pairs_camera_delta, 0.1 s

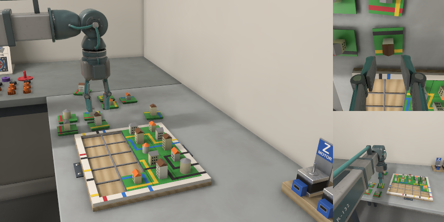R -197 -17 906, -2 93 37, 90 -15 41, 37. Base. Camera 404, 2 -93 -38

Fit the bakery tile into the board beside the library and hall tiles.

position x=-2 y=+6 z=+5 rotation rx=+0.0 ry=+0.1 rz=+0.1 | base forward=+0 left=+0 turn_left=+0.0
